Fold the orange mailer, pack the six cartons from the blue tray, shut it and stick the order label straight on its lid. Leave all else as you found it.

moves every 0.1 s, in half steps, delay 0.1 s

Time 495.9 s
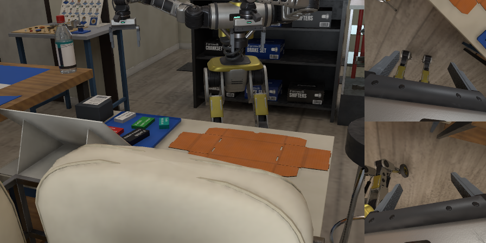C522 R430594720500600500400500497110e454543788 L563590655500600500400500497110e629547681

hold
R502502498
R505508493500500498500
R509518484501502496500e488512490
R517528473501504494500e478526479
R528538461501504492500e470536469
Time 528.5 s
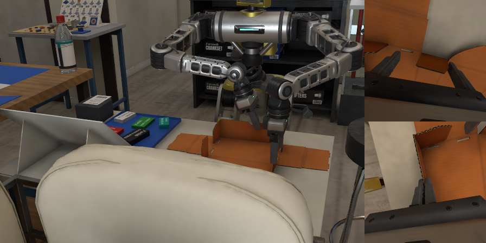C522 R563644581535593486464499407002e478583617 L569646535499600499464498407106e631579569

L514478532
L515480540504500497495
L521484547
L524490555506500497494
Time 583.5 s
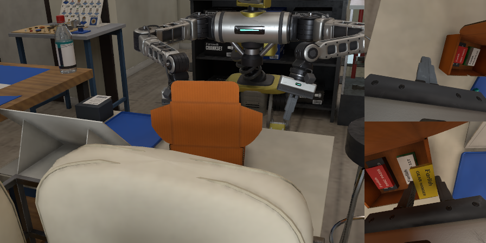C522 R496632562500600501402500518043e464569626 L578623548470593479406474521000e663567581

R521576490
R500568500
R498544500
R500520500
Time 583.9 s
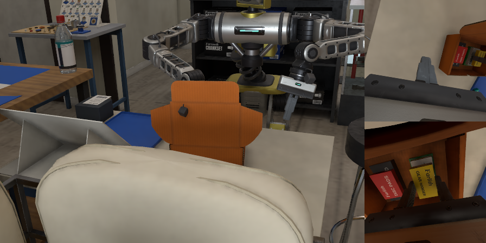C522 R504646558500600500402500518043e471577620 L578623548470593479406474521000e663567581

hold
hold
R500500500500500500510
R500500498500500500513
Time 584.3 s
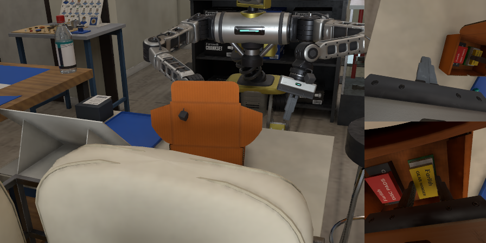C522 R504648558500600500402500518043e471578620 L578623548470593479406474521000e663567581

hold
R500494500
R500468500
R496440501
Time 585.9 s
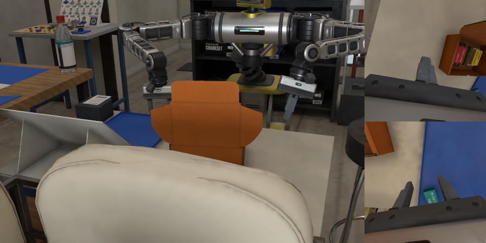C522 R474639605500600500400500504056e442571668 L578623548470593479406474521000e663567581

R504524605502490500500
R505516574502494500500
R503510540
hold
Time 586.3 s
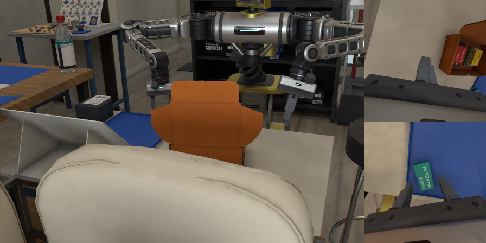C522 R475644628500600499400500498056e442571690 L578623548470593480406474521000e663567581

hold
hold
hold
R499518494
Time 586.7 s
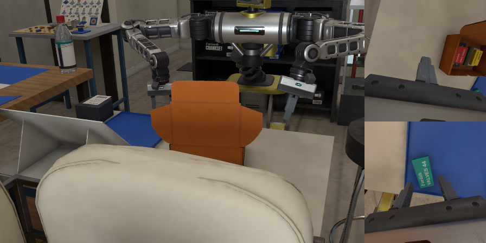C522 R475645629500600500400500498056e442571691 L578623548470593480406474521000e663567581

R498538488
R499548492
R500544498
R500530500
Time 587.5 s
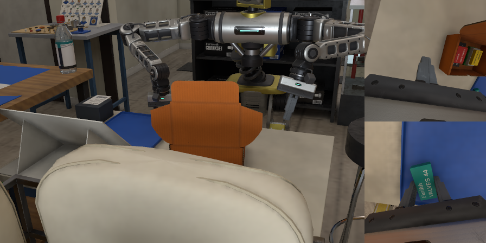C522 R475656628500600500400500497038e442574686 L578623548470593479406474521000e663567581

hold
hold
R500500502500500500490
hold
R500500500
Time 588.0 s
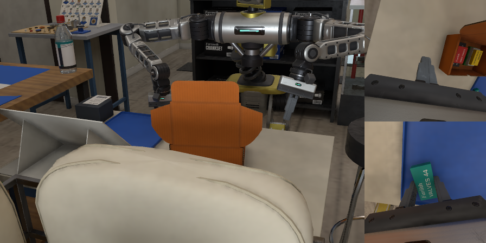C522 R475656628500600500400500497038e442574686 L578623548470593480406474521000e663567581

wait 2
R500472500
R501444494
R499434462500504500500
R497438425500506500500e495486438
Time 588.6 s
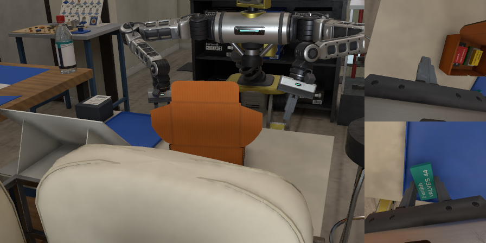C522 R475650627500600500400500497038e442573687 L578623548470593479406474521000e663567581

R495452393500508500500
R494464375500510500500
R497472369500510500500
R499472366500510500500
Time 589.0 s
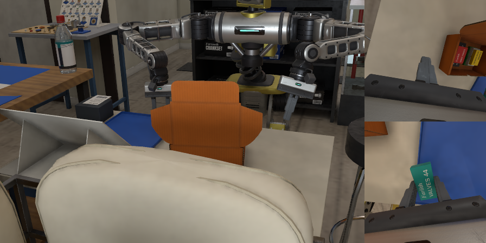C522 R474639606500600500400500503038e442571669 L578623548470593479406474521000e663567581

R505472367498510500500e537490386
R518474373498510502500e548490390
R554482391498510502500e557494395
R590488413498508500500e561496408
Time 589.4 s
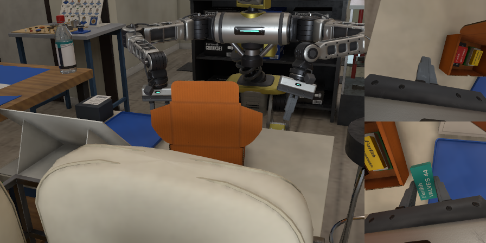C522 R476633577500600501401500511038e450570644 L578623548470593479406474521000e663567581

R613494437498506500500e563496418
R624498454498504500500
R629500459498504500500
R629502461
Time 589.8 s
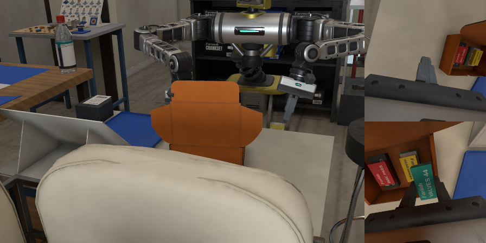C522 R499631563500600500401500516038e465569625 L578623548470593480406474521000e663567581

R619514463500502500500
R602528468500502500500e581514453
R562554481e551524477
R523572494e525534492
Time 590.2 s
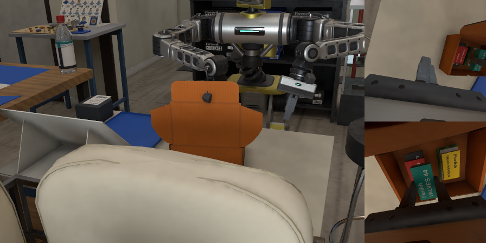C522 R525634555500600501402499518038e483572612 L578623548470593479406474521000e663567581

R502562500
R498538500
R498518500
hold
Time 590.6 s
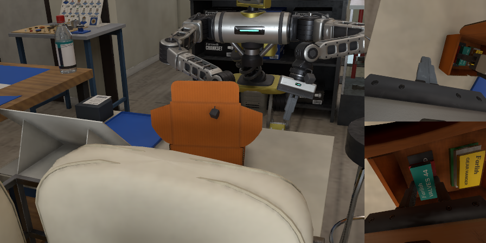C522 R528646554500600500402500518038e487578611 L578623548470593479406474521000e663567581

R498504500500502500500
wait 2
R500502500500500500510
R500500500500500500513
hold
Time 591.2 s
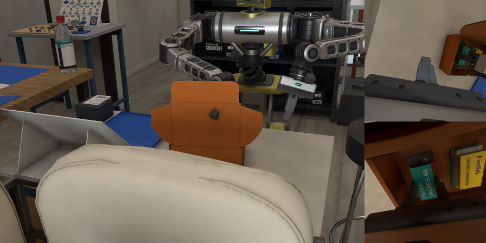C522 R528646554500600500402500519043e487578611 L578623548470593479406474521000e663567581

R500494500
R498468500
R498438498498496502500
R489410498492480514500
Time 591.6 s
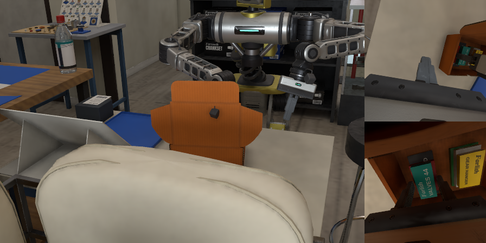C522 R528644554500600500402500519051e486577612 L578623548470593480406474521000e663567581

R479398498484464525500e487426504 L496500503500500500536
R473406495476450535500 L481504509499500496500
R470422493473440541519 L460510517500500490500
R470430493473438543500 L437516525501498484500
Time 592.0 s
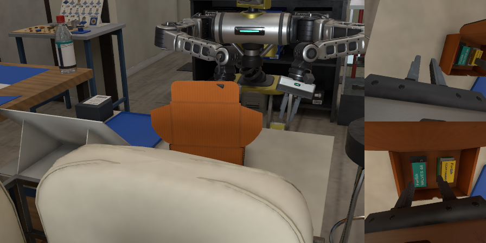C522 R524624553485598486401484495051e483563613 L576623549471593479405475521036e662567580

R472428493473438543500 L423520534500498480500
R474428490471436542500 L415522537500498480500
R474426490471436542500 L415522537498498480500
R476426492473438543500e463450543 L421528534499498482500
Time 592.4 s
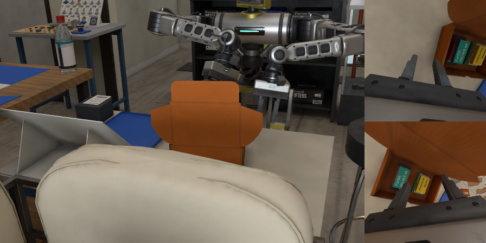C522 R518608551469583454424450459070e477552618 L561627556485597480403488520036e641567571

R481426493473438543500e462454547 L432536530499498484500
R482428491471438542500e455466555 L461546519
R483436487472442539500 L485556507500500498500
R487468470483460527500 L498556500
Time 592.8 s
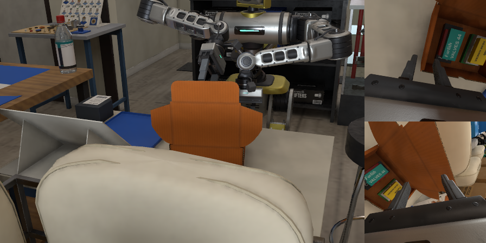C522 R513592550475560424469421447070e468542629 L547635562496598479402500518036e620569568

R487502451490480514500 L500546500500502500464
R486522446497492505500 L500530498
R491528459498498500466 L502514500
R500528498 L500510500
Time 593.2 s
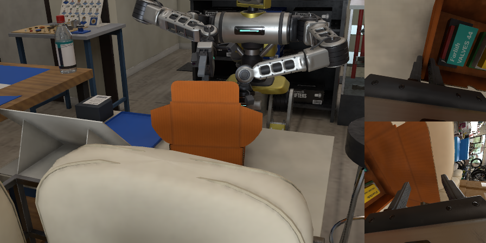C522 R511590541484550415491414450070e465544631 L546645562496598479402500519009e618574568

R508530535500500500460 L500514500
R511552551508500499462 L500516500
R507568537e494516501
R503566516e499514496
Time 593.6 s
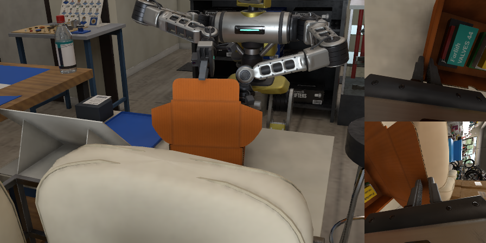C522 R512589545483546413491411455006e463546632 L546645562496598479402500519009e618575568

hold
hold
hold
R498518500494500501500
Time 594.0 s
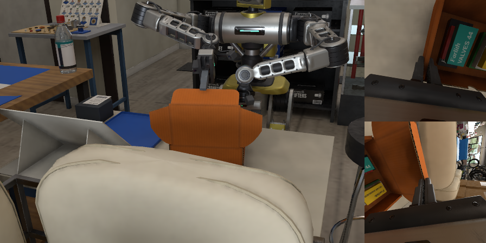C522 R512595547484548414491412453002e463547631 L546645562496598479402500519008e618575568

R498520498478500504500
R495524497468500506500
R495524495463500507500
R492526489457500508500e507562481
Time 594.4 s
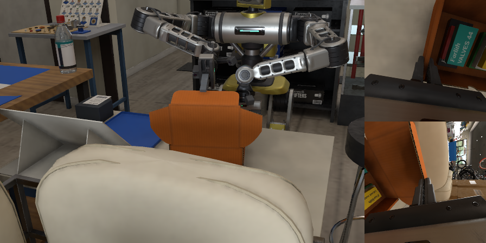C522 R512597547483532407494405469002e462554630 L546645562496598479402500519008e618575568

R491528481455500508500e512560478
R490528477455500508500
R490528475455502508500
R490524477461502507500
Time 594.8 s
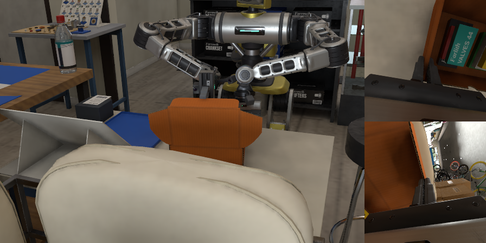C522 R511602544483498402500400502002e465567625 L546645562496598479402500519008e618575568

R493518483468502506500
R494508489482502503500
hold
hold
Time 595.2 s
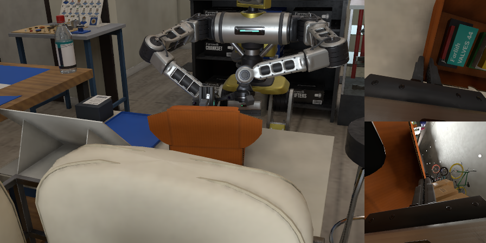C522 R511606541483475405505403525002e469578622 L546645562496598479402500519008e618574568

R493488497519502495528e487462506
R494476499543502490500
R497472505561502489500
R500476510569502488530e466438537
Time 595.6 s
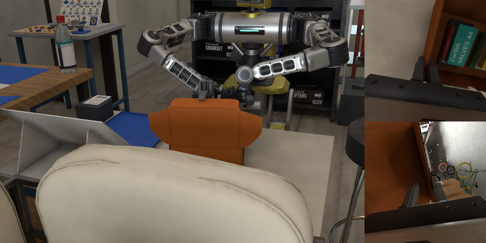C522 R510603541482490402502400509030e466570624 L546645562496598479402500519008e618574568

R502476514567500486500e475446533 L500510500e500498500
R505482517559498488505 L500502500500500500521
R504488511535500492500 L500500500
R503498506513500496500
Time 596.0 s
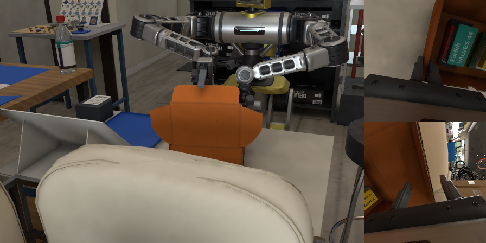C522 R511598544483538409493408462064e461557630 L546645562496598479402500519026e618574568

R500502500
R498500502 L500498500
R503488520502500500500 L500484500
R507474541506500499500 L500468500
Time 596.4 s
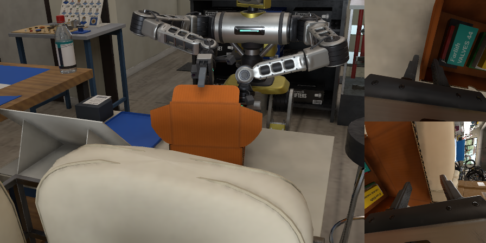C522 R511598545484544412492410457064e461555631 L546645562496598479402500519029e618574568

R508464559508502499500 L500452500
R500464569512502498500 L501442496498498500500
R458488560516500497500e463476565 L512440478492498501500
R409518547522500496460e445500593 L527444457484500503470
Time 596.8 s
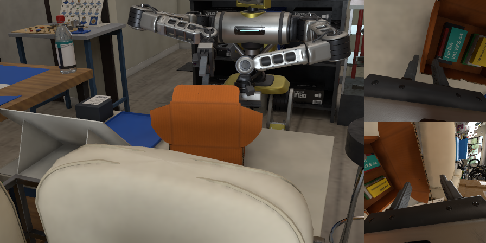C522 R512591557484549414491413452064e458549636 L546635561496598478402500518029e619569568

R380538535526500495460e443518605 L537450443476500504500
R375546530526500495460 L543454435474500505500
R378548513526500495475 L545454433472500505500
R385552494528500495500 L543454432472500505500
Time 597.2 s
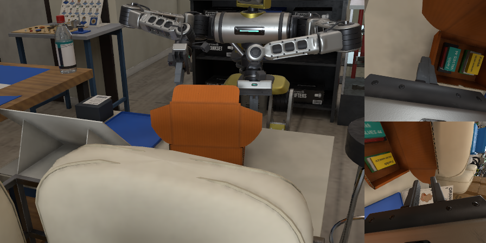C522 R489597565486564424488423437015e447552658 L554624550493593464402500518000e629562568

R400554465528500495500 L535460433476500504500
R418554439526500495500 L527468432480500503500
R444544425520500497500 L511478435484500503500
R464532423514500500500e530500419 L498488441490500502500
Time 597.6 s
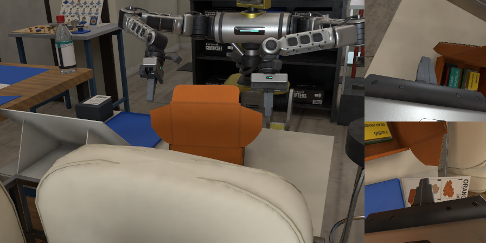C522 R467608558489578439486438423000e446555658 L562615536490585447402500518000e639559570

R486518431e531498432 L488494453
R500506443 L486500464
R506502466500500500500 L491500481
L497500494
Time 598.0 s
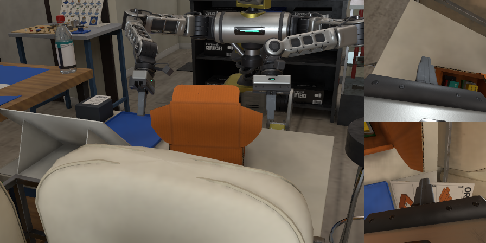C522 R462613543490582444485443419000e452555643 L560613525490582444402500518000e636560570

hold
L500500500
hold
R506500501 L494500503
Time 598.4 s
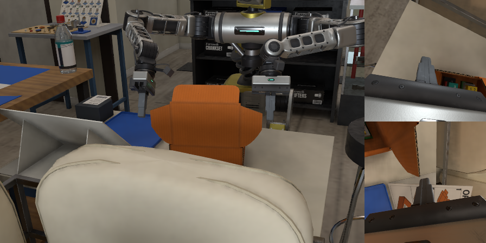C522 R463613542490582444485443419000e453555642 L560613524489582444402500518000e636560570

R515500503 L489500508
R521500504 L486500513
R521498506 L486500513
R517498513 L491500516
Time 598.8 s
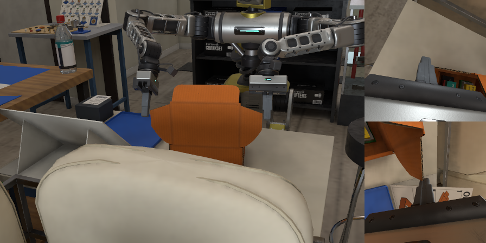C522 R466613543490582444485443419000e453555642 L557613526490582444402500518000e634560569

R511500518 L496498521
R515500526500500498500 L497498527
R520500531499498496500 L493498532501502504500
R530500533500494488500 L487498541506504511500
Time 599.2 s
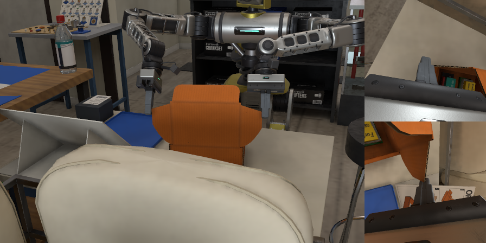C522 R468613547489582444484443420000e451554645 L557613530490582444402500518000e634559569

R540500533500492478500 L480498546511506516500
R552500527503490473500 L471500544522508519500
R556502519507490472514e497500507 L468502538529508517500
R551502499510490476500 L467504532535508516500
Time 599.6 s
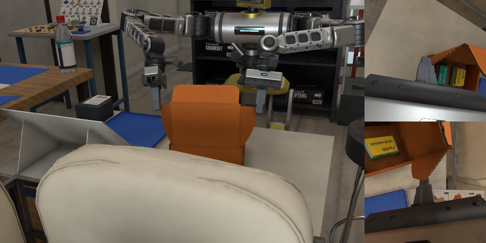C522 R476613554505583445480447418000e448556651 L553613539479586454403488521000e636560570

R539500479509488480540 L464502529535508514500
R520494466508486490500 L465500522528508511500
R506490464508486501517 L468500514519504507500
R506488464503480506500 L473500511513502504500
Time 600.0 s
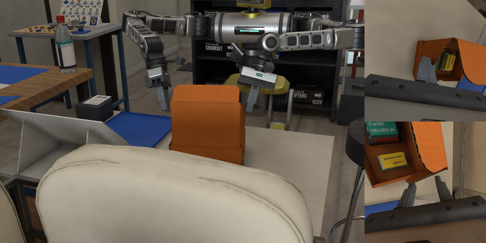C522 R483612549518586452483455413057e451556646 L546613545470592475406475522000e635563569

R511492470500474510500 L479500506506502501500
R517496479496474513500
R520498486494474513500 L496500501
R513500494495482509500
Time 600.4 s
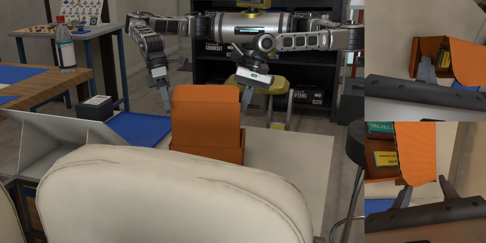C522 R485610544520587455503454411060e455557638 L543613545469593479406473521000e631563569

R506500497
hold
hold
R503500506496502501500 L500500498508500499500
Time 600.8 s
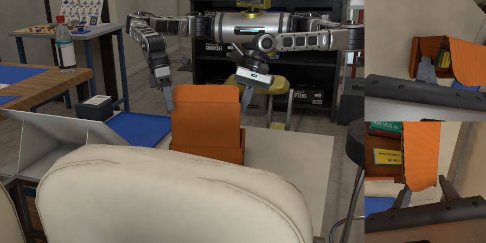C522 R486610544520587455509453412060e455557637 L542613545469593479406473521000e631563569

R504500511494502501500 L499500496512502498500
R503500518490500502500 L500504500508502499500
R503502520486500502500 L501510506
R505506526478500504500e477496543 L503516516e506498501
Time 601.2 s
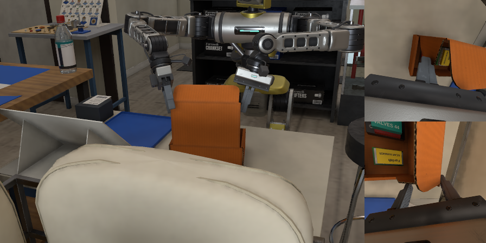C522 R487610546518585450510448415060e453557640 L543614546470594485406473521000e630564568

R505508530472500505500 L504520522
R507512537470500505500 L505524528
R507518541472500503500 L505528530
R510524545476500502500 L505534528
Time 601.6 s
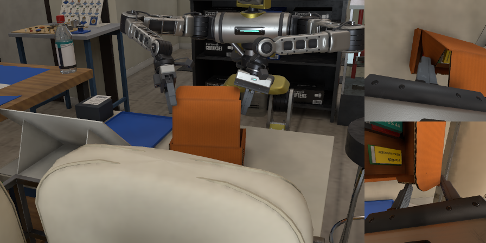C522 R488612553515573434512432428060e448557651 L543618551470594485406473521000e631564569

R510526545480500503500 L505536526
R509530541480500503500 L506540525
R509532537480500503500 L508542525
R508534533482500503500 L510546523
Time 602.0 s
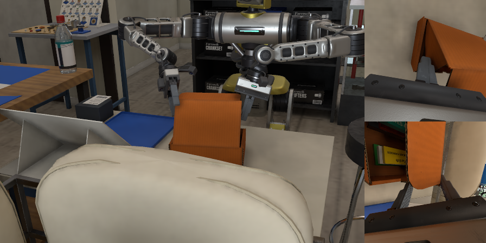C522 R490617562513561422514421440060e444564662 L545626557470594485406473520000e633567569

R507532527484500503500 L512546520
R504528522486500502500 L511542516
R503524518490500502500 L508536513502500500500
R498516511494500501500 L506530513506500491500
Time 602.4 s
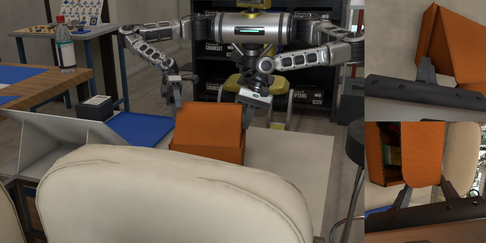C522 R491623568512552416516415450060e442573669 L547635560470594485406473520000e635572569

R489506504500502498500 L505526515511500484500
R468496504507512483500 L504518509508500488500
R456488502514522467500 L503518506
R464480502526524475500
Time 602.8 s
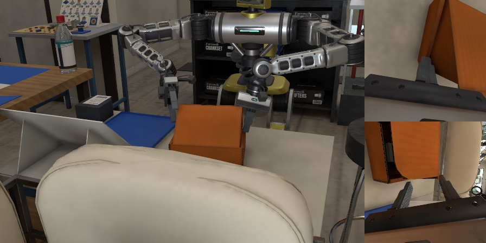C522 R487624570512553416505415447060e442574672 L548638562475596489404478519000e632573569

R478474504539520489500
R489470504546518496508e505444460
R495464507559518502500e514434432
R506456509570518506500e527424410
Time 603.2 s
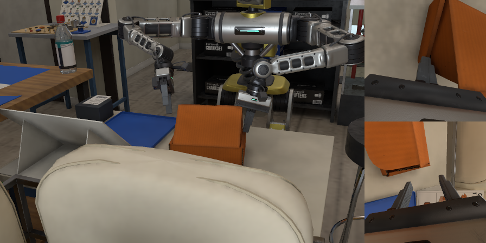C522 R482618571504575433488434426068e442565669 L548638562475596489404478519000e632573569

R538456506566514507500
R567466498554510507500
R593486488531506505500
R610502481
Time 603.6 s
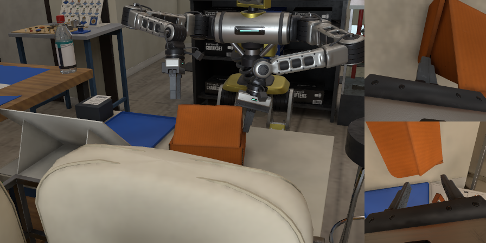C522 R492609571496596471483471406068e451551648 L548638562475596489404478519000e632573569

R614510478e559486422
R608510477500500500500e561486430
R584506481e551492446
R557506488e536498465
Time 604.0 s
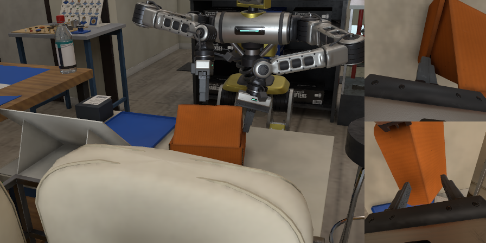C522 R516611567495596473483473405068e464547630 L548638562475596489404478519000e632573569

R529502493
hold
hold
hold
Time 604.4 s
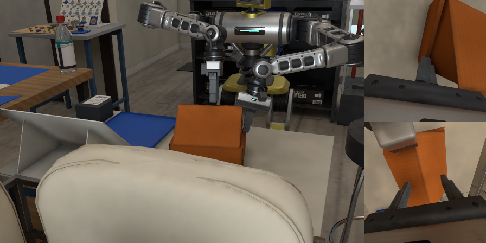C522 R522611566495596473482473405068e469547625 L548638562475596489404478519000e632573569

hold
hold
hold
R498502498
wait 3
R503518504496502501500
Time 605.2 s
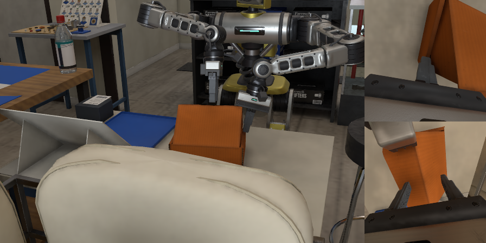C522 R521611566495596473483473405068e469547626 L548638562475596489404478519000e632573569

R503534508492504501493
R501542504492504501500
R500540498490502502486
R499538494485500505500
